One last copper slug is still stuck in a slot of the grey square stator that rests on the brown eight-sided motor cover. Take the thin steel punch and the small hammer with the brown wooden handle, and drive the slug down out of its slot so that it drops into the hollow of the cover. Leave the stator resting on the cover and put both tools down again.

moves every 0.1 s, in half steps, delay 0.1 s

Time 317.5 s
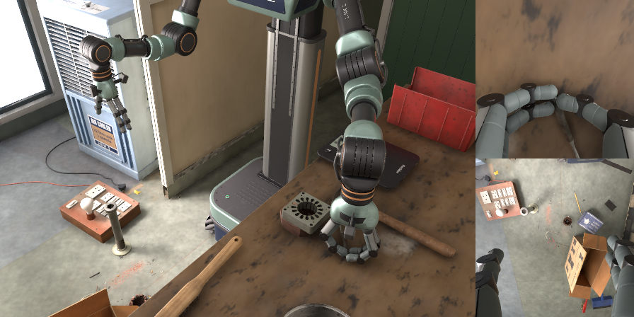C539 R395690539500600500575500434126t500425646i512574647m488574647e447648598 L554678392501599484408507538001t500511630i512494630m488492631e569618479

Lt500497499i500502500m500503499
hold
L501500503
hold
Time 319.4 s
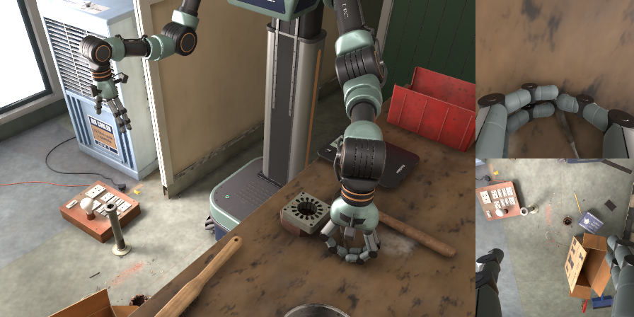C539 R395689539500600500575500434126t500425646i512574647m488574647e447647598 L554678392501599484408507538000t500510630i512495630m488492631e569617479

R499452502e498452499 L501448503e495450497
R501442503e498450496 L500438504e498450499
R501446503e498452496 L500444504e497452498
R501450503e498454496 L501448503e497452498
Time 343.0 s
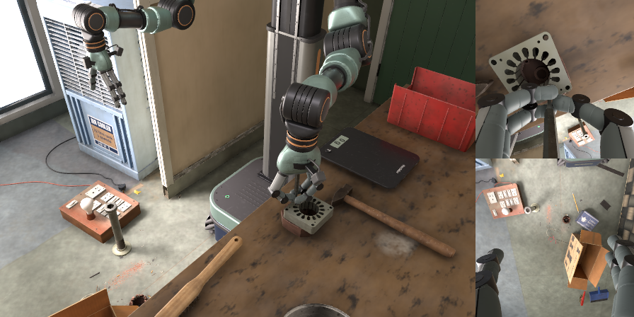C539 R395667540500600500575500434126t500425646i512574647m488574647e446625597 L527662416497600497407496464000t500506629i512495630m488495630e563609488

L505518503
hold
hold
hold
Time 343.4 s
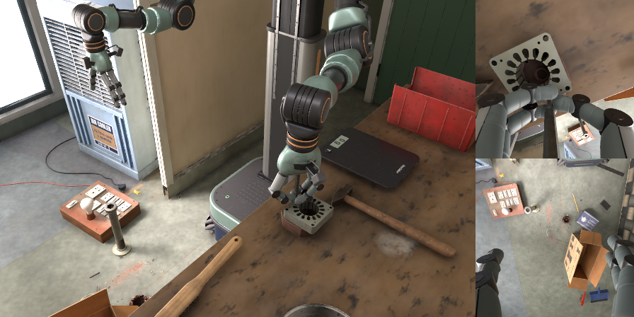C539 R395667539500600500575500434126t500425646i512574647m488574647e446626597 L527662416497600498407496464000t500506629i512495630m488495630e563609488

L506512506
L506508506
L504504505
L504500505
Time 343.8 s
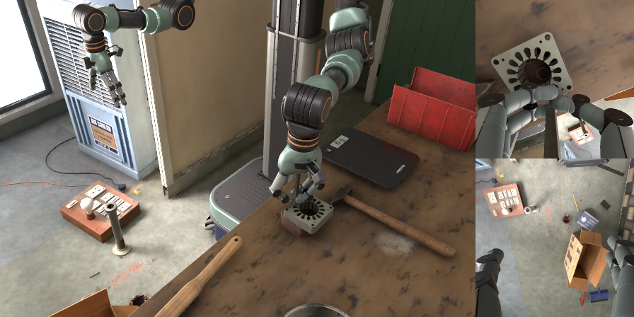C539 R395667539500600500575500434126t500425646i512574647m488574647e447626597 L528661416497600498407496464000t500506629i512495630m488495630e564609489

hold
hold
hold
hold
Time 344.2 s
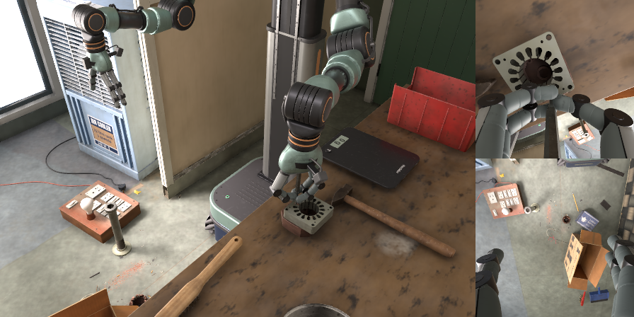C539 R395667539500600500575500434126t500425646i512574647m488574647e447626597 L528661416497600498407496464000t500506629i512495630m488495630e564610489

hold
hold
L501500506
hold
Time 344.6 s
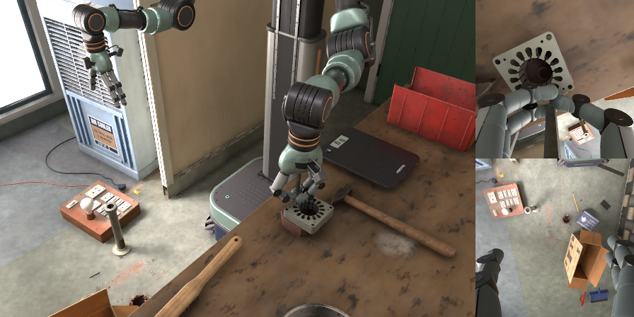C539 R395667539500600500575500434126t500425646i512574647m488574647e447626597 L528661416497600498407496464000t500506629i512495630m488495630e565610489

L503500507
hold
hold
hold
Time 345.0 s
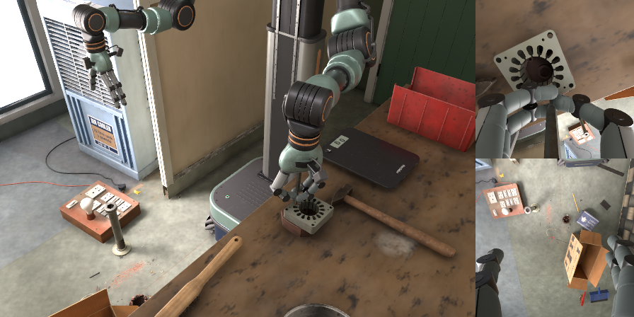C539 R395668539500600500575500434126t500425646i512574647m488574647e447626597 L528661417497600498407496464000t500506629i512495630m488495630e565610489

L503506502
L503512502
L505520503
L505526503
L505534503
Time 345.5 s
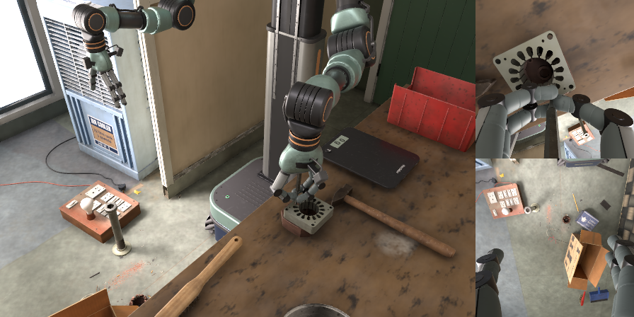C539 R395667540500600500575500434126t500425646i512574647m488574647e447625597 L528662417496600497407496464000t500506629i512495630m488495630e565610489

L507540504
L507546504
L509552504
L508556505
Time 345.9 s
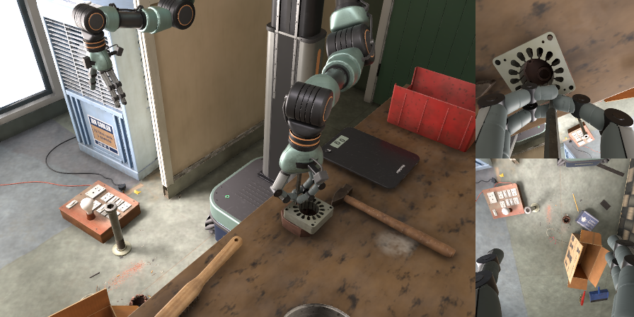C539 R395667540500600500575500434126t500425646i512574647m488574647e446625597 L528662416496600496407495464000t500506629i512495630m488495630e564609489

L508558505
hold
hold
hold
hold
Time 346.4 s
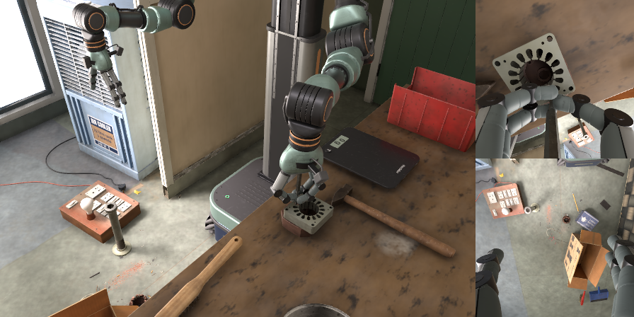C539 R395667540500600500575500434126t500425646i512574647m488574647e447625597 L528662416496600496407495464000t500506629i512495630m488495630e564609489

L507560507
hold
L506562506
hold
hold
hold
L507564507
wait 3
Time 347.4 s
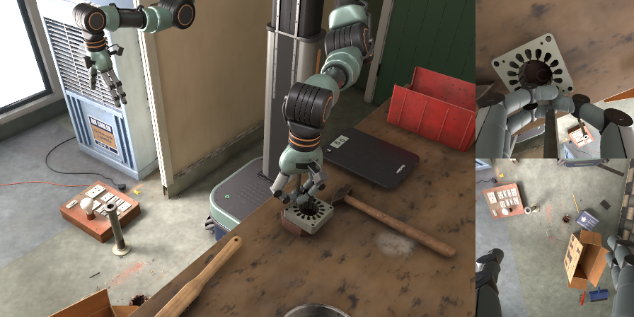C539 R395667540500600500575500434126t500425646i512574647m488574647e447625597 L528662416496600496407495464000t500506629i512495630m488495630e563609488

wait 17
L507566507
hold
hold
hold
hold
hold
L508566510
hold
hold
hold
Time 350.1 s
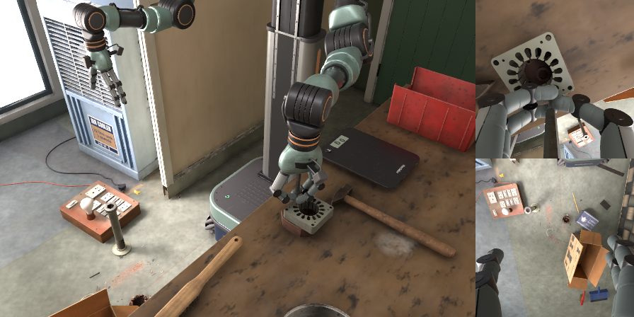C539 R395667540500600500575500434126t500425646i512574647m488574647e447625597 L528662416496600496407495464000t500506629i512495630m488495630e564609489

hold
L508566505
hold
L507568507
hold
hold
hold
hold
hold
hold
L510570506
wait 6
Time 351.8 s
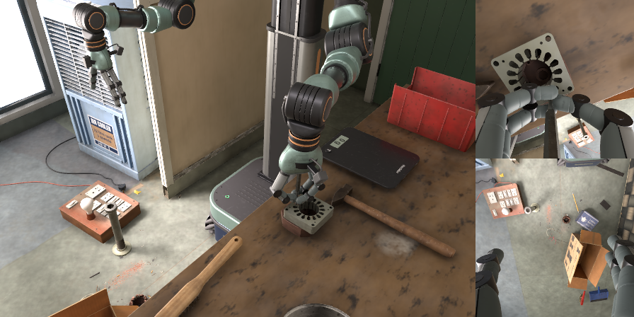C539 R395667541500600500575500434126t500425646i512574647m488574647e447625597 L528662416496600496407495464000t500506629i512495630m488495630e563609488

hold
hold
L509580508
L511590509
L502510489502500501500
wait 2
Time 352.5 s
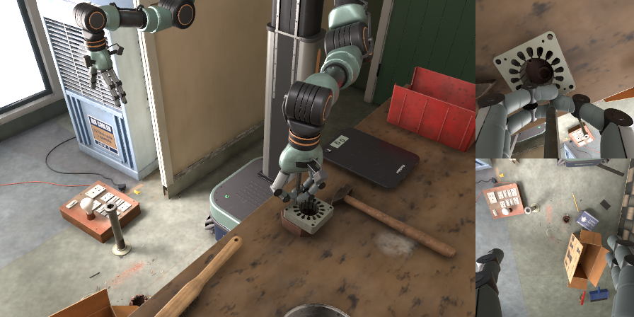C539 R395668540500600500575500434126t500425646i512574647m488574647e447625597 L528661416496600496407495464000t500506629i512495630m488495630e563609488

L502510501500500500500
hold
hold
L502512501
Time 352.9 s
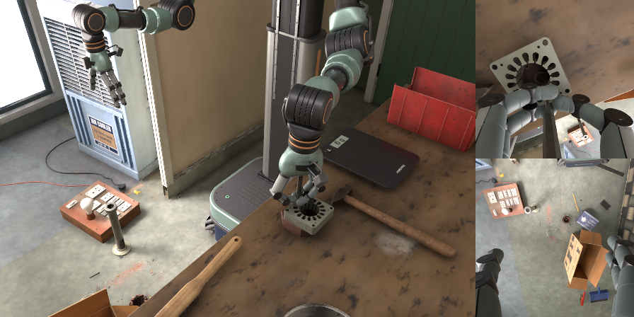C539 R395667539500600500575500434126t500425646i512574647m488574647e446626597 L528662414496600496407495464000t500506629i512495630m488495630e563609488

L502512501
L502514504
L504518505
L506520506
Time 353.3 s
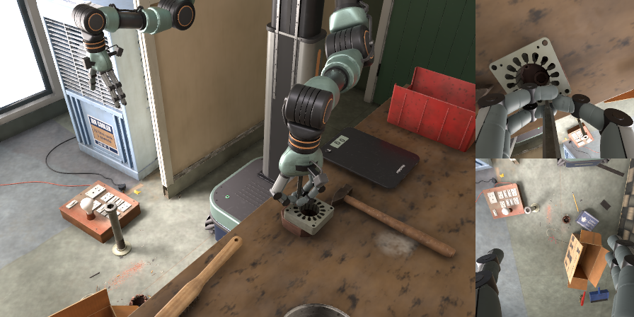C539 R395667539500600500575500434126t500425646i512574647m488574647e447626597 L528662414496600496407495464000t500506629i512495630m488495630e564609488

L506520509
L506520509
L506520509
L506520509
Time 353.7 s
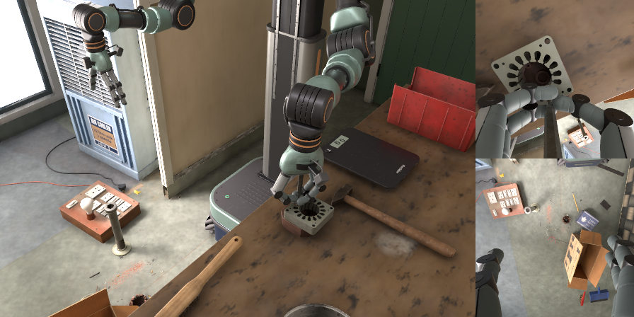C539 R395667539500600500575500434126t500425646i512574647m488574647e447625597 L528662415496600496407495464000t500506629i512495630m488495630e565609489

L506520509
hold
hold
hold
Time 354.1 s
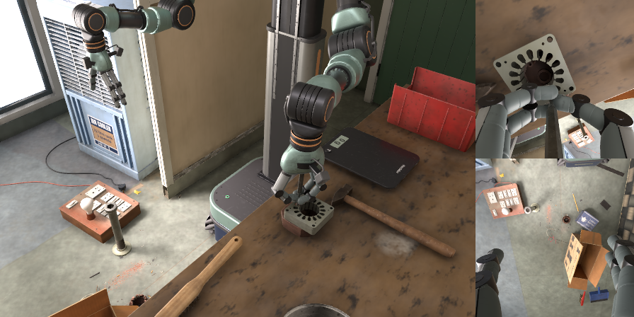C539 R395667539500600500575500434126t500425646i512574647m488574647e447625597 L529662415496600495407495464000t500506629i512495630m488495630e565610489

L501500498500500500500
hold
hold
hold
hold
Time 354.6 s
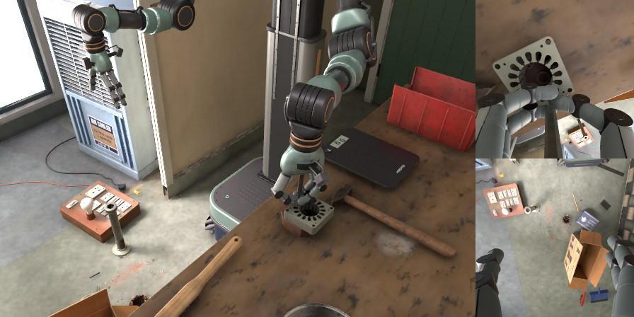C539 R395668539500600500575500434126t500425646i512574647m488574647e447626597 L528662415496600495407495464000t500506629i512495630m488495630e566610489

hold
hold
L502498501
hold
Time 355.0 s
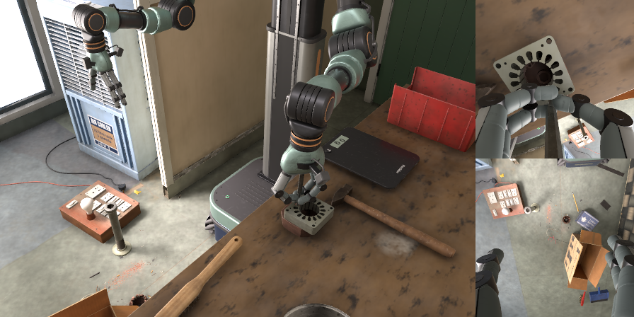C539 R395668539500600500575500434126t500425646i512574647m488574647e447626597 L529661415496600495407495464000t500506629i512495630m488495630e566610489

hold
L501500503
hold
L501498503
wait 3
L502502504
L503514507t500505500i500495501m500495501
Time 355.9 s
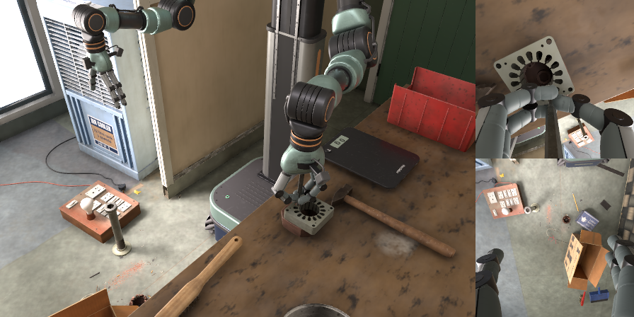C539 R395668539500600500575500434126t500425646i512574647m488574647e447626597 L529661415496600496407495464000t500506629i512495630m488495630e566610489

L505522508t500511501i500489501m500489501
L503522507503500499500t500513502i500486501m500486501
Lt500510501
Lt500505500i500494500
